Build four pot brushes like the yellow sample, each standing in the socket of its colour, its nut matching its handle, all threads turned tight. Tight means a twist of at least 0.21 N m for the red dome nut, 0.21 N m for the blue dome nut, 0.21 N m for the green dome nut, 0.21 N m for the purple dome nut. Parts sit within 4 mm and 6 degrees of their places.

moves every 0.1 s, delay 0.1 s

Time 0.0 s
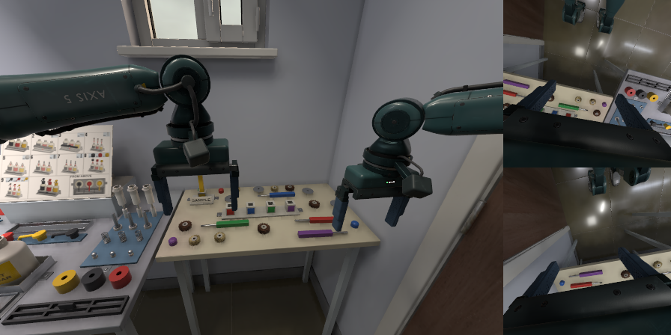C525 R560569326500600500401500489110e610501272 L478557321500600499401500489110e411513288 E493525

hold
R500498500 L500498500
R500493500e500493500 L500493500e500493500
R500485500e500485500 L500485500e500485500
R500478500e500479500 L500478500e500479500
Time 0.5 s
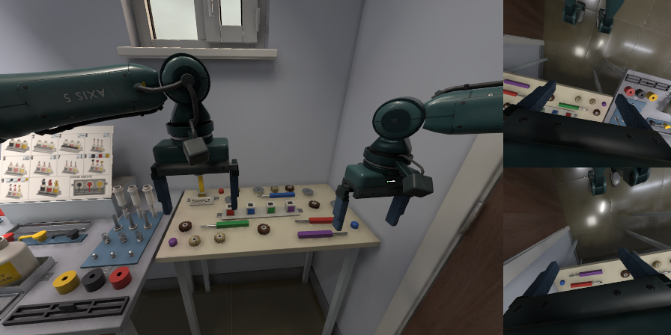C525 R560568326500600499401500489110e610501272 L478556321500600499401500489110e411513288 E493525

R500474500e500477499 L500474500e501477500
R500474500e500477499 L500474500e501477500
R500476500e500478500 L500476500e501477500
R500479500e500478500 L500479500e500478500
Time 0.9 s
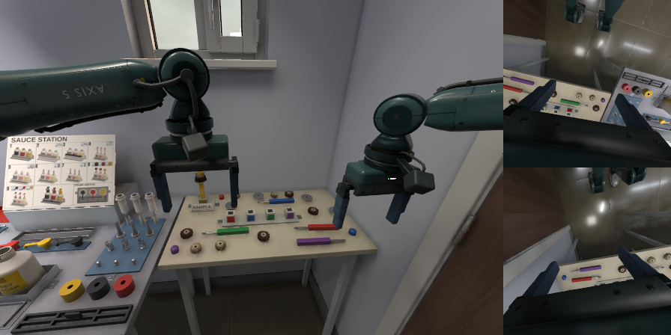C525 R560567326500600500401500489110e610501271 L478554321500600499401500489110e412513287 E493525

R500480500e500478500 L500480500e500478500
R500479500e500478500 L500479500e500478500
R500478500e500478500 L500478500e500478500
R500478500e500478500 L500478500e500479500
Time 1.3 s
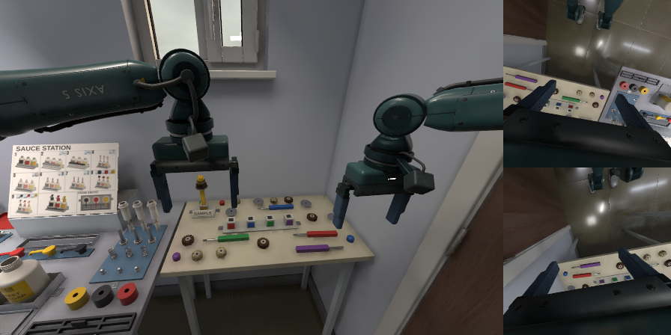C525 R559566325500600500401500490110e609500270 L477554320500600499401500489110e411512287 E493525

R500478500e500478500 L500478500e500478500
R500480500e500479500 L500480500e500479500
R500485500e500481501 L500485500e499482501
R500492500e500488502 L500492500e499488501
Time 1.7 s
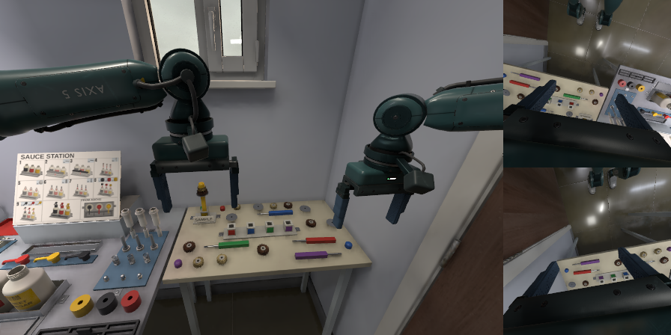C525 R558566325500600500401500489110e608500270 L476554320500600499401500489110e410512287 E493525

hold
hold
R500500500
hold
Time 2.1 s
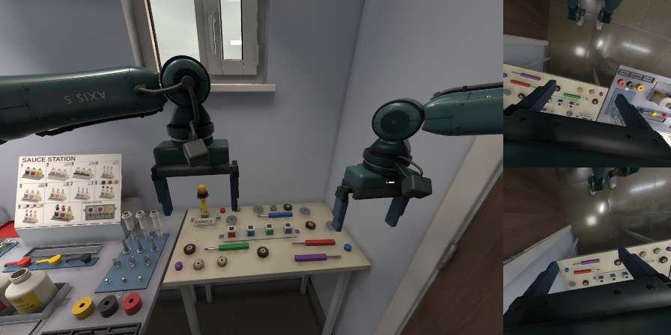C525 R559568325500600499400500490110e608500271 L477556321500600499401500490110e410512289 E493525

hold
B503500503
B512499510
B525498520
B537497531
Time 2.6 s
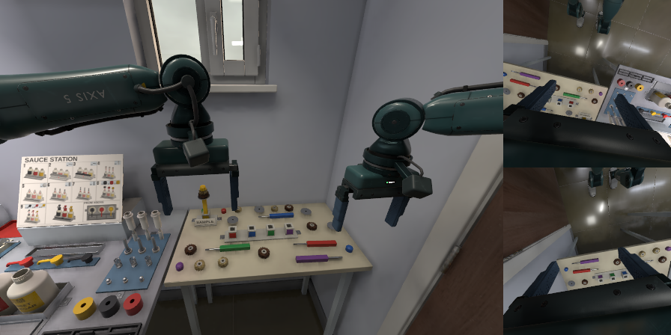C525 R558568326500600500401500490110e608500273 L476555322500600500401500489110e410512290 E493525

B547496539
B555496545
L500500500 B561496551
B564496554
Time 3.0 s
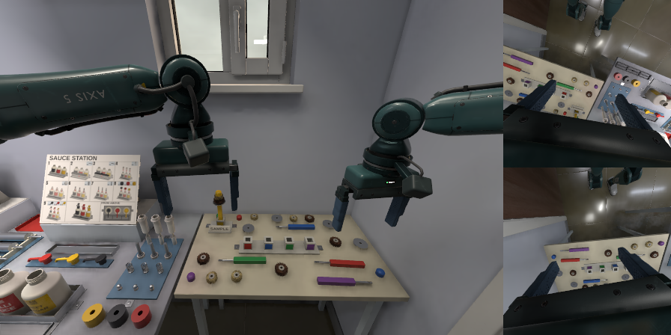C524 R559567329500600500401500488110e609499276 L477555323500600499401500487110e411511289 E493525

B565496555
B564496553
B561497550
B555497545
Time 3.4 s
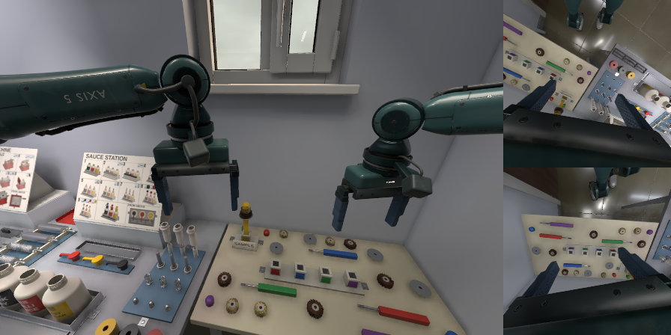C525 R557569329500600499401500487110e607501275 L475557322500600499401500487110e409513287 E493525

B545497538
B535497530
B524498521
B512499511
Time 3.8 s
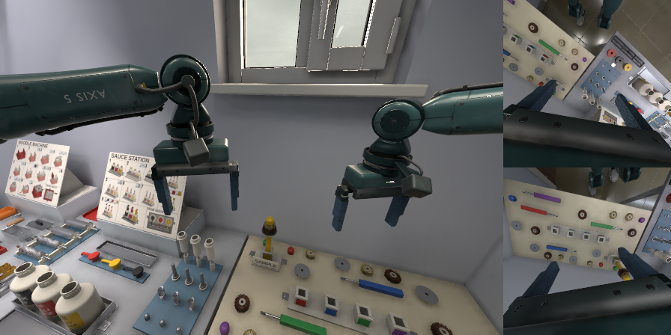C524 R560571330500600499401500488110e611502275 L479558324500600499401500488110e412514290 E493525

hold
hold
hold
hold
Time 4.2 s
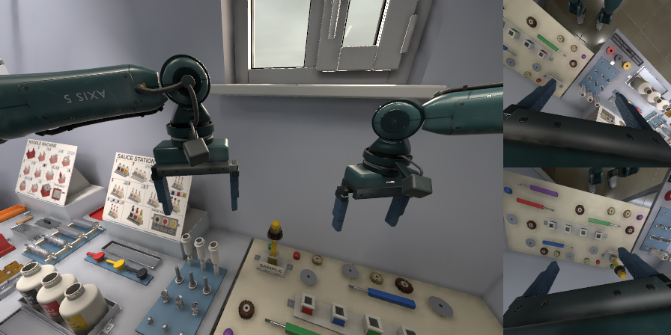C525 R558568323500600500401500489110e609499269 L476555317500600499401500489110e410511284 E493525

hold
hold
hold
E496504
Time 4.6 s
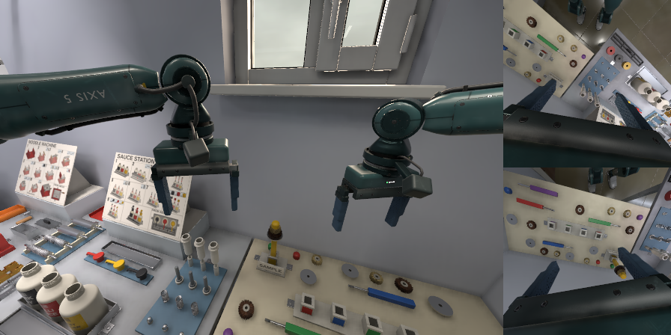C525 R559569327500600500401500489110e610501273 L477557322500600499401500488110e411513288 E493525

E476522
E447548
E420572
E411580
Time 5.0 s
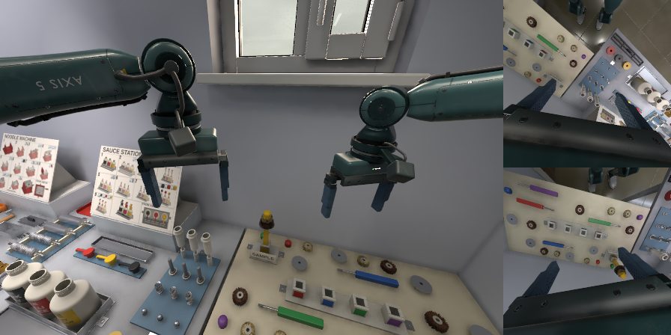C528 R555567330500600500401500484110e608499279 L473555321500600499401500483110e409511284 E489529

E426567
hold
hold
hold
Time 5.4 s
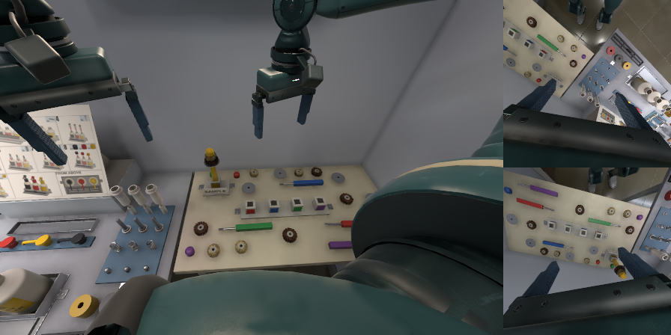C545 R519560343500600500412500453110e585491311 L444547307500600499412500452110e395503252 E470546

hold
hold
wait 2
R501501500
R506504504500500499500
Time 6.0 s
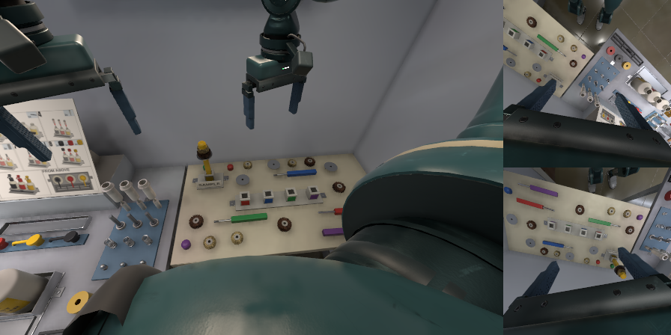C547 R512560343500600500414500449110e580491314 L439547305500600499414500449110e392503247 E469547

R517510510500499498500
R531519516500497496500
R545530520500496493500
R558540520498495491500
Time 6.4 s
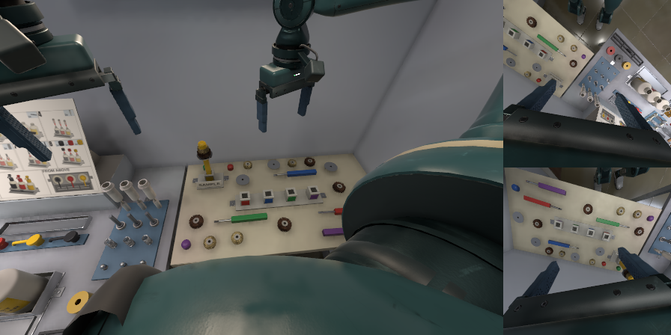C547 R522566348505600500415504447110e584495314 L439547305500600499414500449110e392503247 E469547

R566549515496493490500e531538500
R571557506494491488500e532544498
R572563496492489487500e530546495
R569566486489487487500e528548492
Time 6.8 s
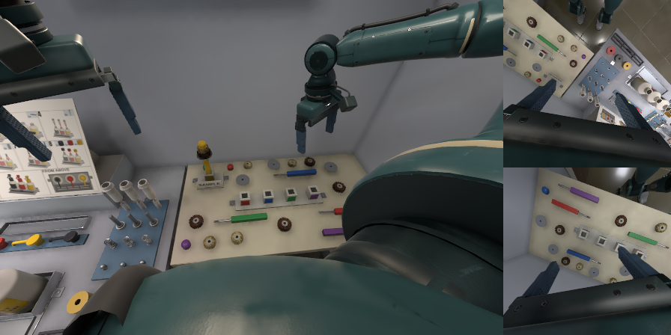C547 R550588352520598493423512437110e596510314 L439547305500600499414500449110e392503247 E469547

R563565476487485488500e525548489
R552560470486485490500e518545489
R541553467487485491500e515540487
R532544468488487493500e510535489
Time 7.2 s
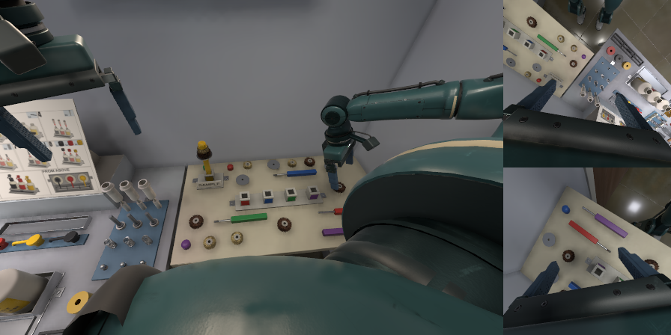C547 R575615341537591481440508421110e606530310 L439547305500600499414500449110e392503247 E469547

R522533473490489495500e507527490
R513522481493492497500
R506511490
hold
